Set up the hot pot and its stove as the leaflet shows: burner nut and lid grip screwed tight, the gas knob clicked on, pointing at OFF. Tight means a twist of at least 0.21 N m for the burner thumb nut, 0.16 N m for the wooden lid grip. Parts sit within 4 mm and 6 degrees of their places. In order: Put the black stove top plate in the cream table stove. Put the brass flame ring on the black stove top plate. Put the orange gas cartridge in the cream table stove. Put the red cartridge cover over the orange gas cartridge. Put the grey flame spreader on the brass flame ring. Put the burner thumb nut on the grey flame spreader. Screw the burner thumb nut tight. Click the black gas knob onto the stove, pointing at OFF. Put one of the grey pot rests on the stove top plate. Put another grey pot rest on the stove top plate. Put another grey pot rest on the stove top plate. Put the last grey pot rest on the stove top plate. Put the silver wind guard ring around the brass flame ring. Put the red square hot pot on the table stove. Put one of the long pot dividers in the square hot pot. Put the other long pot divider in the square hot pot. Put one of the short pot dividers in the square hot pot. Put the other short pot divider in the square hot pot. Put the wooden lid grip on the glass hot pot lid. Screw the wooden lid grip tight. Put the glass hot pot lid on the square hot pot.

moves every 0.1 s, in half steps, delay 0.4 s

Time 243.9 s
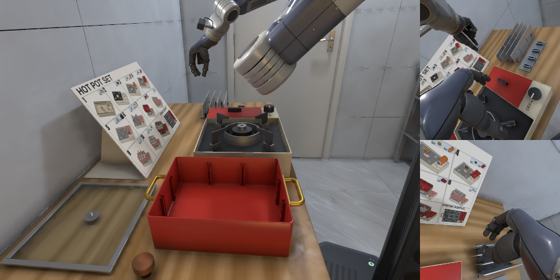C526 R487544490500600500420500560017t515531625i524563626m506563625r490541566l478539560e576471510 L539540451500600500580500440096t515512623i524394624m507394625r490460566l479461560e524520373

B483533551
B481539560
B478543567
B476545570
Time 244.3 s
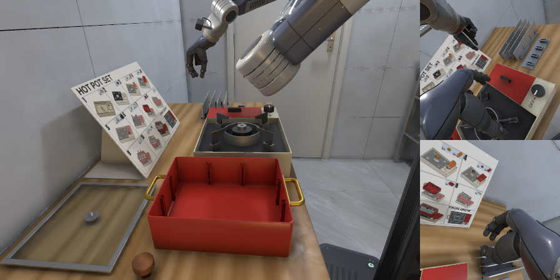C526 R480545475500600500416500554017t515531625i524563626m506563625r490541566l478539560e568471499 L536540439500600499584500446096t515512623i524394624m507394625r490460566l479461560e526520358

B476544569
B478542566
B480538560
B484532550
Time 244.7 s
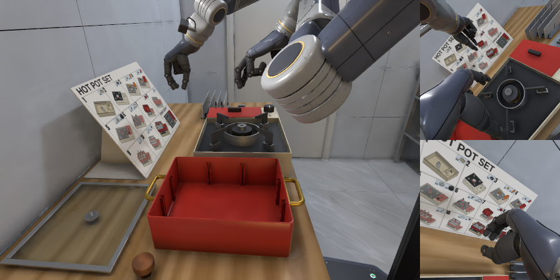C526 R468544423500600500407500536017t515531625i524563626m506563625r490541566l478539560e549471466 L529540399500600500593500464096t515512623i524394624m507394625r490460566l479461560e536520320

B488525539
B492516525
B497507511
hold
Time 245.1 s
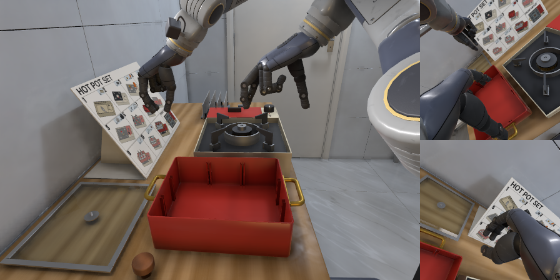C526 R467544379500600501402500520017t515531625i524563626m506563625r490541566l478539560e538471433 L531540367500600501598500480096t515512623i524394624m507394625r490460566l479461560e552520287

hold
hold
hold
hold
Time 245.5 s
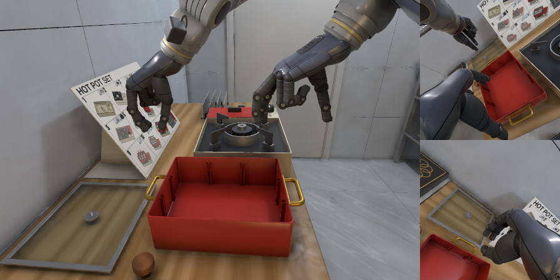C526 R468544363500600501401500514017t515531625i524563626m506563625r490541566l478539560e536471425 L533540355500600501599500486096t515512623i524394624m507394625r490460566l479461560e557520280

hold
hold
hold
hold
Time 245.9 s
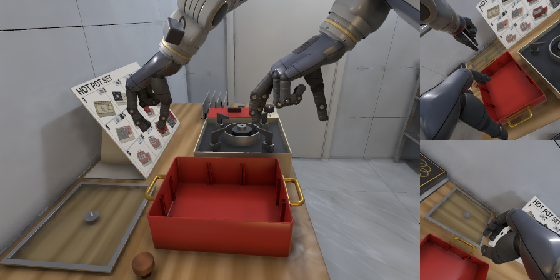C526 R467544364500600500401500514017t515531625i524563626m506563625r490541566l478539560e536471425 L532540356500600500599500486096t515512623i524394624m507394625r490460566l479461560e557520280

hold
hold
R504516498 L504520498t500489501i500509501m500507500
R502538497 L504544498t500484501i500515501m500513500
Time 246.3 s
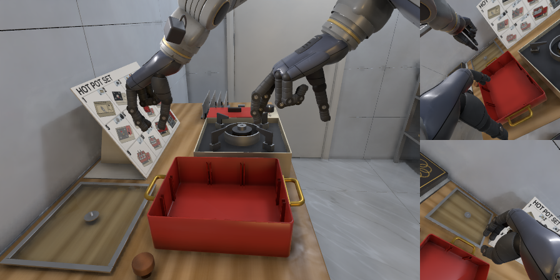C526 R467544364500600500401500514017t515531625i524563626m506563625r490541566l478539560e536471425 L532540356500600500599500486096t515512623i524394624m507394625r490460566l479461560e557520280

R504558495500498500500 L502568497500498500500t500485501i500514501m500513500
R504572495e499538484 L504584495t500488500i500511500m500512500e537524478
R502576497500498500500e499538482 L505588496t500486500i500511500m500512500e534522478
R502568497e500538483 L504580498t500486500i500511500m500512500e529518484
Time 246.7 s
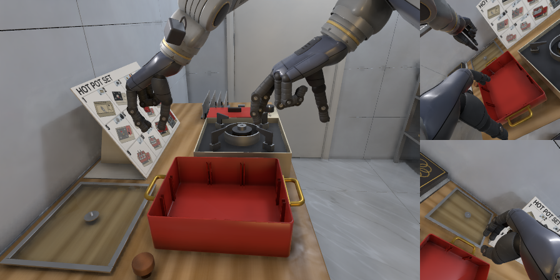C526 R468547364500600500401500514017t515531625i524563626m506563625r490541566l478539560e535473424 L533543356500600500599500486093t515507624i524400625m507397625r490460566l479461560e559522278

R504548498e502530487 L502558497t500487500i500511500m500512500
R503528500e502518491 L501534498t500490500i500512500m500512500
R503512500 L503516500t500491500i500512500m500512500
R503504500 L503504500t500491500i500513500m500512500
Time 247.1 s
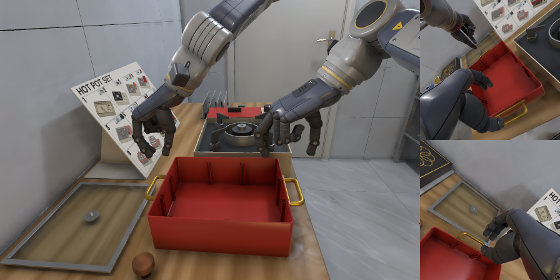C526 R468564363500600500401500512017t515531625i524563626m506563625r490541566l478539560e535482420 L533564355500600500599500487055t515486624i524418626m507415625r490460566l479461560e567527274

Lt500491500i500506500m500511500
Lt500497500i500506500m500505500
Lt500497500m500504500
Lt500497499i500505499m500501499l500500499
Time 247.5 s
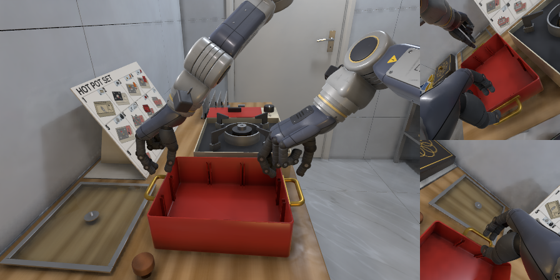C526 R468569363500600500401500512017t515531625i524563626m506563625r490541566l478539560e536485419 L533569355500600500599500487029t515475625i524432626m507430625r490460566l479461560e569528273

R503496500 Lt500498500i500501500m500502500
R501496498
hold
hold
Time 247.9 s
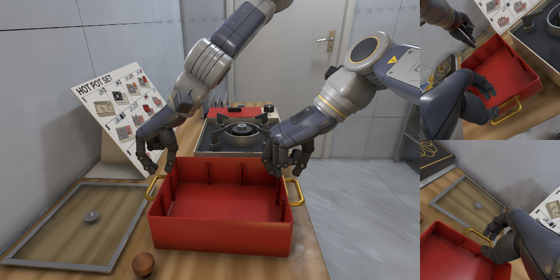C526 R468569363500600500401500512017t515531625i524563626m506563625r490541566l478539560e536485419 L533569355500600500599500487018t515470624i524438626m507437625r490460566l479461560e568528273

hold
R503512500 L501514498500498500500
R503528500499500502500 L501528498
R501536498 L501536498
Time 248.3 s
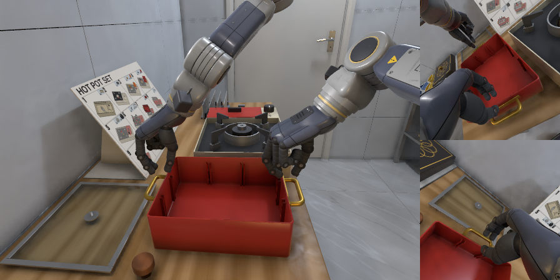C526 R468568363500600500401500512017t515531625i524563626m506563625r490541566l478539560e536485419 L533569355500600500599500487016t515469624i524438626m506438625r490460566l479461559e568528273

R501538498 L501536498
R503530500 L503530500
R503520500e500508487 L503522500
R503510500 L504512498
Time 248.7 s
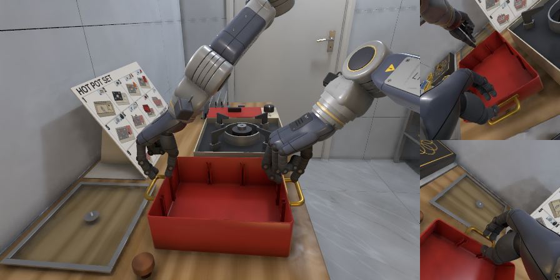C526 R467575363500600500401500512017t515531625i524563626m506563625r490541566l478539560e536488418 L533575355500600500599500488016t515469625i524438626m506438625r490460566l479461559e570529273

hold
L501500498
Rt500505500i500495500m500497501 Lt499497500i500506500m500504500
Rt500506500i500494500m500496501 Lm500505500
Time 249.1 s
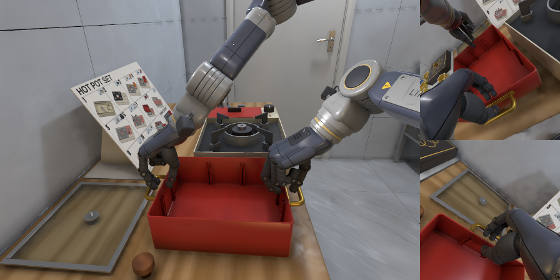C526 R468579363499600500401499512016t515531625i524562626m506561625r490541566l478539560e536490416 L533579355500600500599500488014t516467624i524438626m506438625r490460566l479461559e572530273

Ri500493500 Lt500496500i500507499m500505500
Rt499506500i500493500m500495500 Lt500496500i500507499m500505500
Rt500501500i500493500m500495500 Lt500496500i500502499m500505500
Rt500500499i499498499m500494500 Lt500499500m500501500
Rt500508497i498495498m500498498l501500499 Lt501492497i498505498m499503498r500500499l500500499
